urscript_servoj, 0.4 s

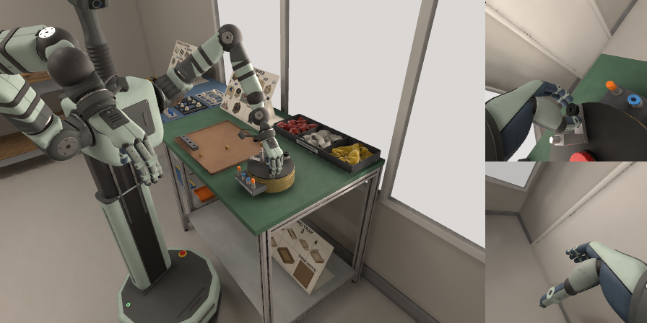R joints 168 24 26 92 45 -35 -29, 525 -249 458, 0 0 -100, 100 0 0, 81, tips 13 -10 103, 18 89 104, 3 89 105, -11 90 102. L joints 139 31 -12 116 -18 4 -59, 472 292 110, 0 0 -100, -88 47 0, 29, tips 13 -19 104, 20 -60 105, 5 -60 105, -8 -34 55. Torso joints 798. Base. Camera 979 -505 762, -53 65 -54, 80 59 -7
servoj([2.9352, 0.4213, 0.4538, 1.6051, 0.7796, -0.6194, -0.5074]) # right
rq_move(0) # right
set_thumb([0.013, -0.010, 0.103]) # right
set_index([0.018, 0.089, 0.104]) # right
set_middle([0.003, 0.089, 0.105]) # right
set_ring([-0.011, 0.090, 0.102]) # right
servoj([2.4180, 0.5469, -0.2076, 2.0325, -0.3070, 0.0766, -1.0352]) # left
rq_move(164) # left
set_thumb([0.013, -0.019, 0.104]) # left
set_index([0.020, -0.060, 0.105]) # left
set_middle([0.005, -0.060, 0.105]) # left
set_ring([-0.008, -0.034, 0.055]) # left
set_torso([0.798])
set_base([0.000, 0.000, 0.0000])

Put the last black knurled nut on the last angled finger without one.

servoj([2.4997, 0.5246, -0.2278, 2.0550, -0.2887, 0.0323, -1.0054]) # left
set_middle([0.005, -0.061, 0.105]) # left
set_base([0.000, 0.000, -0.0003])
